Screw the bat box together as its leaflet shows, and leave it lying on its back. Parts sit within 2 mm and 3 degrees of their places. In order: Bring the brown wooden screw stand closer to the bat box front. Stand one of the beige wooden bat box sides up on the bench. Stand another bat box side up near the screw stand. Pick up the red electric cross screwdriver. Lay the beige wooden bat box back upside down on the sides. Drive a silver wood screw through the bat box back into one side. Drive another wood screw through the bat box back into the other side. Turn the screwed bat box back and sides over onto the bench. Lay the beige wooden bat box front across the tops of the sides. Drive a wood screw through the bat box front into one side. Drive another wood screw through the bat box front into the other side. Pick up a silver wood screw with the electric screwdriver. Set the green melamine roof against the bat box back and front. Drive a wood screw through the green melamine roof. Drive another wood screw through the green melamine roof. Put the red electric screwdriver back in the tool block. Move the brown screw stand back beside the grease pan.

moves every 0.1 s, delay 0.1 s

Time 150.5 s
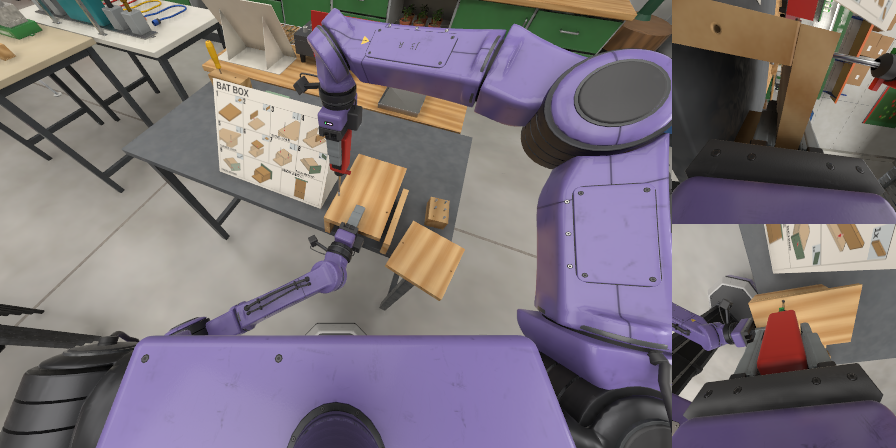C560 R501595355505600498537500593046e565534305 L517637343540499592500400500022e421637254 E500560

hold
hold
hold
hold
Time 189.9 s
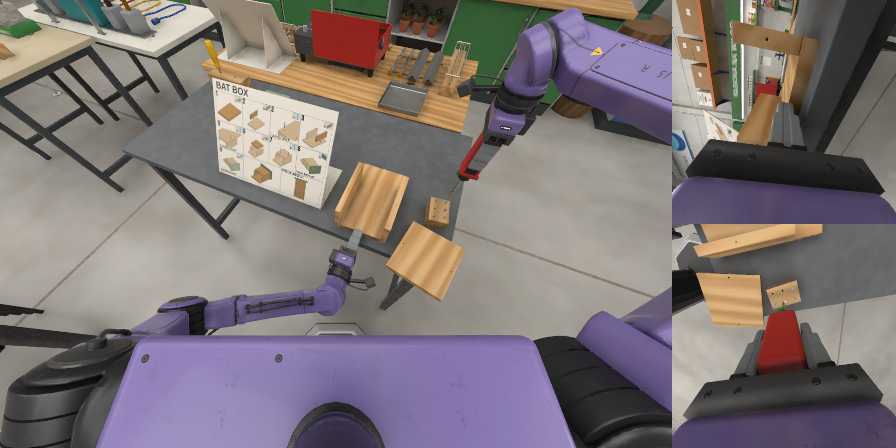C560 R581594350504600497538501593046e617538276 L517651333538499592500600501000e416632265 E500560

hold
L492500483
L486500468
L486501468
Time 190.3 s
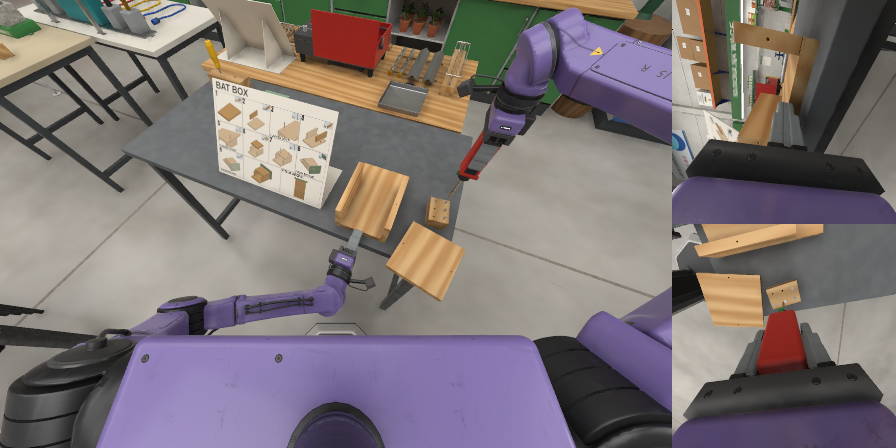C560 R581594350504600497538501593046e617538276 L515652328539500592500600500000e413632262 E500560

L492500482
hold
hold
L500500500
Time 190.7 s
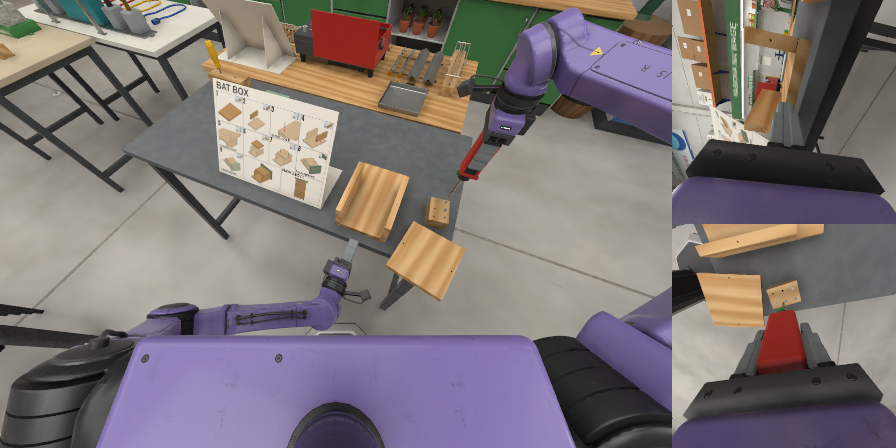C560 R581594350504600497538501593046e617538276 L513652324539500592500600500000e411632261 E500560

hold
hold
hold
hold
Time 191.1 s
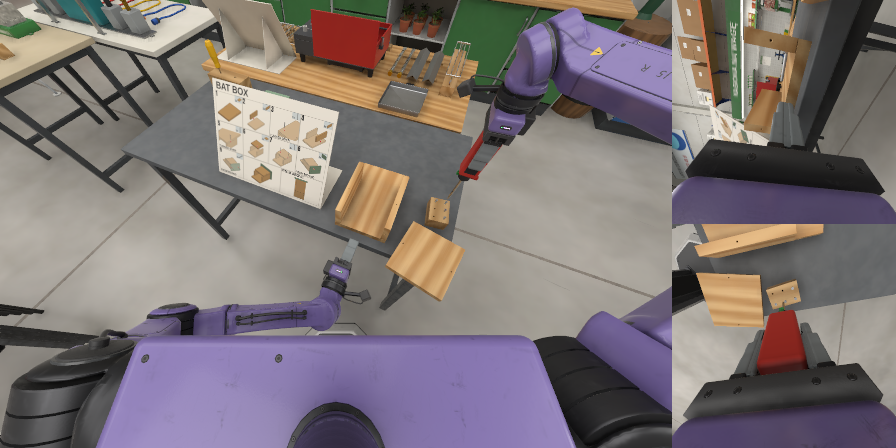C560 R581594350504600497538501593046e617538276 L513651324538500592500600501000e411632261 E500560

R498508513 L512502485500503501500e505505493
R497518523 L525504469500506502500e511508490
R497525526 L535505457500509502500e516510487
R499525518501500499500 L536504456500509501540e518510489
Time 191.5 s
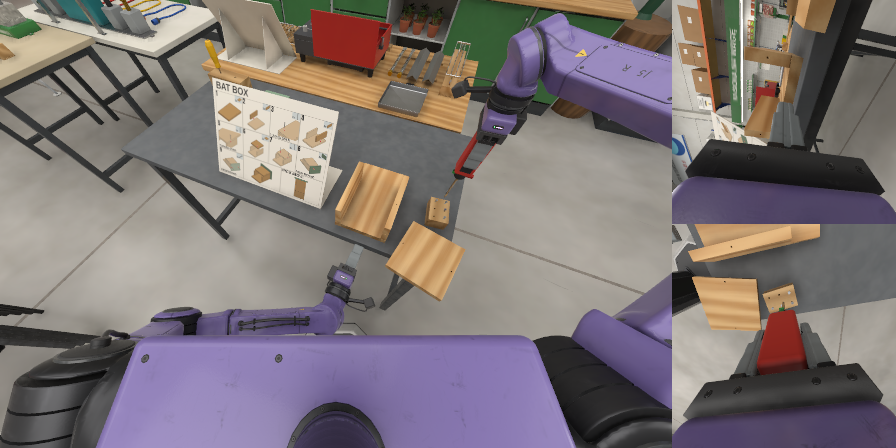C560 R581599356504600497538502593046e614539282 L520653315544500590498600500000e415634258 E500560

R500517509 L537503457500508500540e521510488
L538502457500507500540
L540502460500506500516
L542502462500506499500
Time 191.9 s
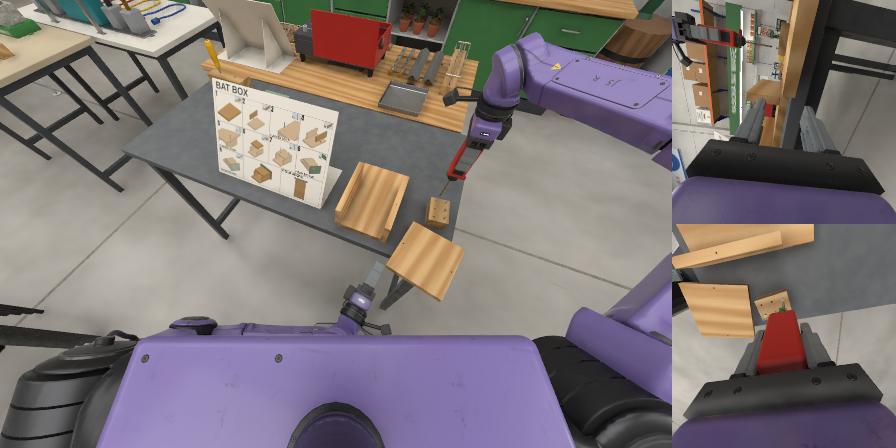C560 R580604358505600498538500593046e613541284 L534654301551500586498600501055e423638254 E500560

L542502468499505498500e533508490
L538502474499504498500e532506490
L528501482499503499500e523504493
L517501489e514501497
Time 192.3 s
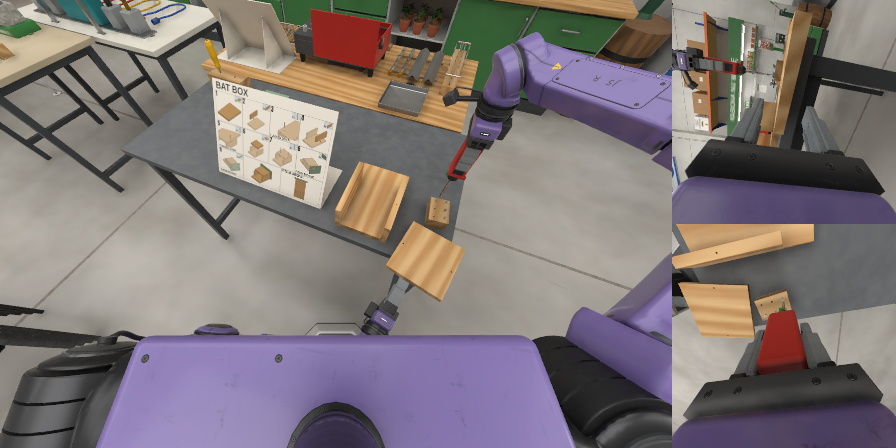C560 R580604358505600498538500593046e613541284 L548654291556500583500600500055e435640250 E500560

L508500495500502500500e506500499
hold
hold
hold
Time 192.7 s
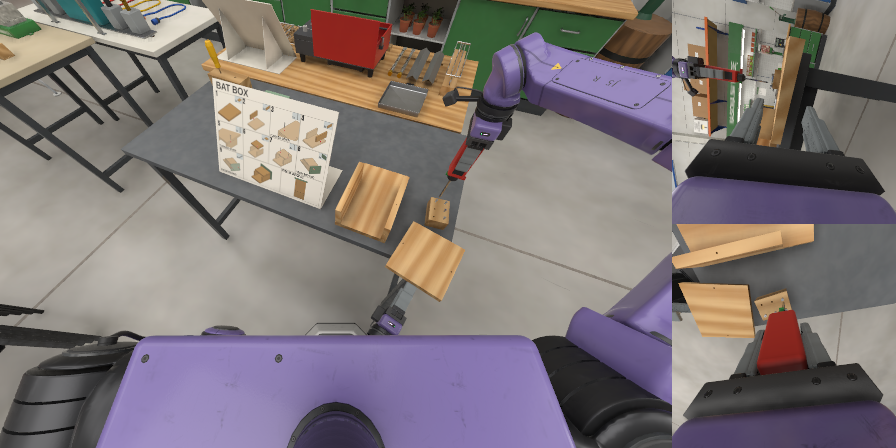C560 R581604358505600498538500593046e613541284 L550655290557500582500600500055e436640250 E500560

hold
hold
R499502499 L506500509
R498505498500500501500 L512499517
R498508499 L517499524
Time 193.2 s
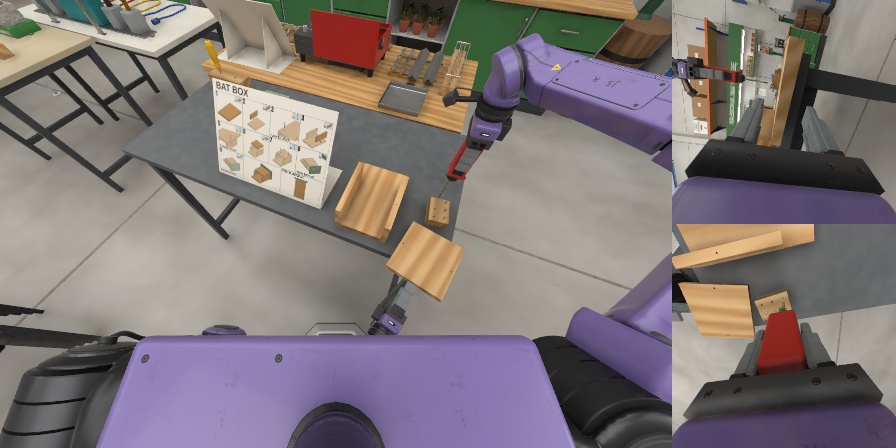C560 R580605358504600498538500593046e614541284 L552655292557500582500600500055e438640252 E500560

R499509500 L517500524
R500509500 L517500523
R499507500 L515499521e516497508
R499505500 L510499514
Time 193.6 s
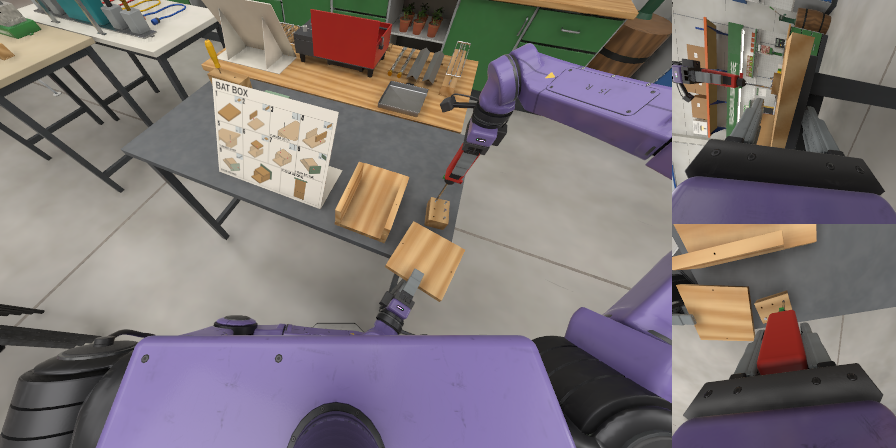C560 R580608358504600498538501593046e614542284 L558655301557500582500600500055e444639257 E500560

hold
hold
R501503500 L500500501500500500460
R501499500 L500500501500500500460
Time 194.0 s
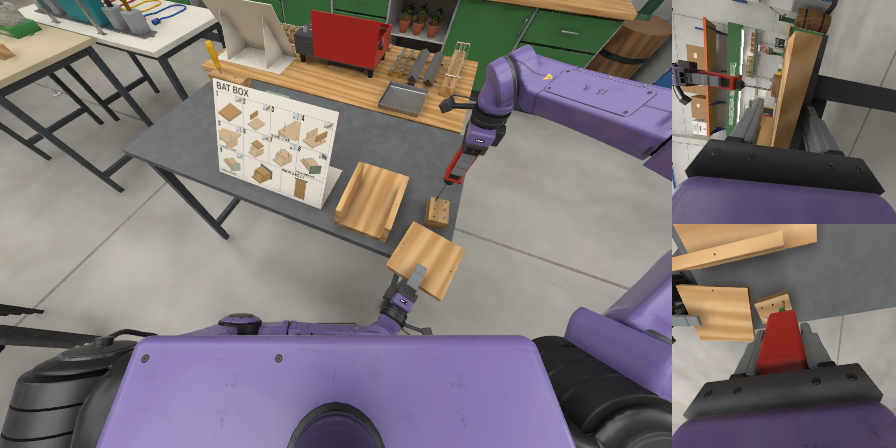C560 R580608358504600498538500593046e614542285 L559654303557500582500600500037e446638257 E500560

R501492500 L500500500500499500463
R500483500 L500500500
R499473500
R499465499
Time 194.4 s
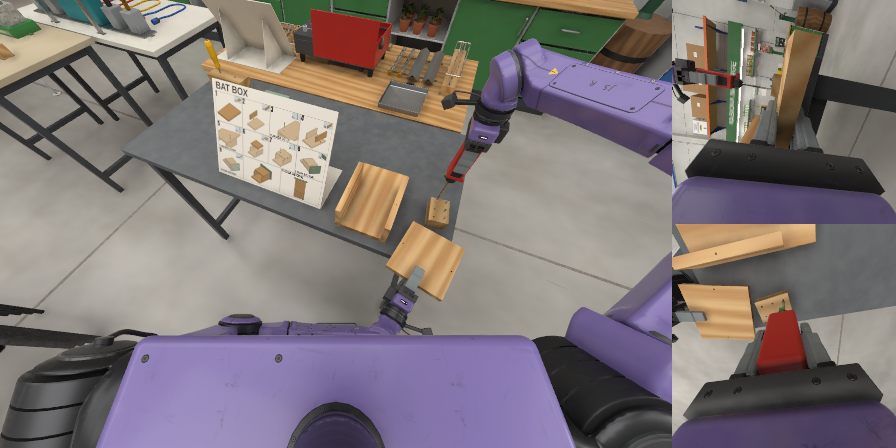C560 R580603358504600498538501593046e613541283 L559655303556500583500600500022e445638256 E500560

R499463499
R499472500
R500485500
hold
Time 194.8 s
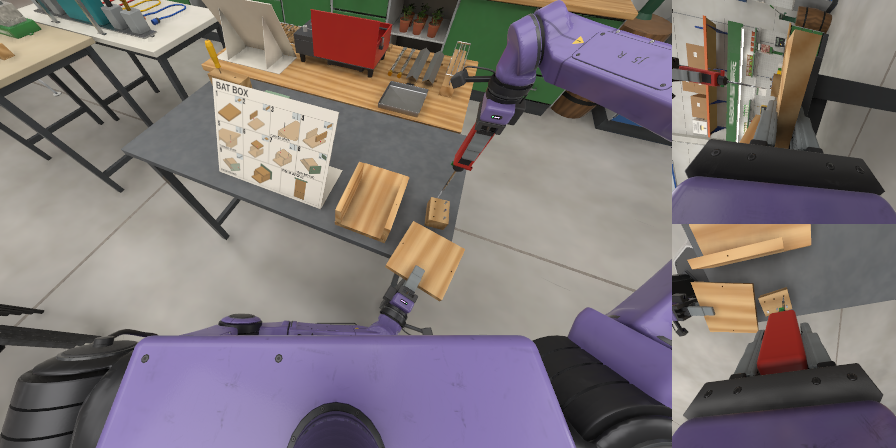C560 R580594358504600498538501593046e612537283 L559655303556500583500600500022e446638257 E500560

hold
hold
hold
L499480501
